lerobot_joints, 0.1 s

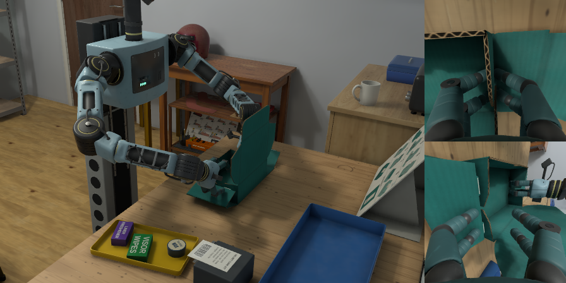R joints 49 49 -58 74 123 -68 -85, 530 -171 89, 4 84 -55, 2 55 84, 51, tips 19 -33 131, 19 34 131, -19 34 131, -19 -34 131. L joints 53 17 -62 77 52 -95 -44, 508 74 16, 0 0 -100, 6 100 0, 0, tips 18 3 129, 19 -11 125, -19 -6 124, -19 8 124. Torso joints 638. Base. Camera 1129 -1275 798, -45 79 -42, 86 51 3
{"right_j1.pos": 49.4, "right_j2.pos": 49.1, "right_j3.pos": -57.9, "right_j4.pos": 73.7, "right_j5.pos": 123.0, "right_j6.pos": -68.0, "right_j7.pos": -84.8, "right_grip.pos": 46, "right_thumb_x.pos": 19.2, "right_thumb_y.pos": -33.4, "right_thumb_z.pos": 131.0, "right_index_x.pos": 18.6, "right_index_y.pos": 33.7, "right_index_z.pos": 131.2, "right_middle_x.pos": -18.6, "right_middle_y.pos": 34.0, "right_middle_z.pos": 131.2, "right_ring_x.pos": -18.6, "right_ring_y.pos": -34.2, "right_ring_z.pos": 131.0, "left_j1.pos": 53.1, "left_j2.pos": 17.1, "left_j3.pos": -62.2, "left_j4.pos": 77.2, "left_j5.pos": 52.2, "left_j6.pos": -94.6, "left_j7.pos": -43.9, "left_grip.pos": 0, "left_thumb_x.pos": 17.5, "left_thumb_y.pos": 3.3, "left_thumb_z.pos": 128.7, "left_index_x.pos": 18.6, "left_index_y.pos": -10.8, "left_index_z.pos": 125.2, "left_middle_x.pos": -18.6, "left_middle_y.pos": -6.1, "left_middle_z.pos": 123.7, "left_ring_x.pos": -18.6, "left_ring_y.pos": 7.7, "left_ring_z.pos": 123.7, "t1.pos": 638.3, "forward.pos": 0.0, "left.pos": 0.0, "turn_left.pos": 0.0}

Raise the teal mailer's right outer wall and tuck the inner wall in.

{"right_j1.pos": 49.6, "right_j2.pos": 44.5, "right_j3.pos": -55.1, "right_j4.pos": 58.9, "right_j5.pos": 127.7, "right_j6.pos": -77.5, "right_j7.pos": -95.7, "right_grip.pos": 47, "right_thumb_x.pos": 18.4, "right_thumb_y.pos": -33.6, "right_thumb_z.pos": 131.0, "right_index_x.pos": 18.6, "right_index_y.pos": 34.1, "right_index_z.pos": 131.2, "right_middle_x.pos": -18.6, "right_middle_y.pos": 34.0, "right_middle_z.pos": 131.3, "right_ring_x.pos": -18.6, "right_ring_y.pos": -34.5, "right_ring_z.pos": 130.5, "left_j1.pos": 52.6, "left_j2.pos": 16.9, "left_j3.pos": -62.5, "left_j4.pos": 76.1, "left_j5.pos": 52.0, "left_j6.pos": -93.6, "left_j7.pos": -44.4, "left_grip.pos": 0, "left_thumb_x.pos": 16.7, "left_thumb_y.pos": -1.8, "left_thumb_z.pos": 126.7, "left_index_x.pos": 18.6, "left_index_y.pos": -0.7, "left_index_z.pos": 120.9, "left_middle_x.pos": -18.6, "left_middle_y.pos": 3.4, "left_middle_z.pos": 119.4, "left_ring_x.pos": -18.6, "left_ring_y.pos": -2.6, "left_ring_z.pos": 119.1, "t1.pos": 637.5, "forward.pos": 0.0, "left.pos": 0.0, "turn_left.pos": 0.0}
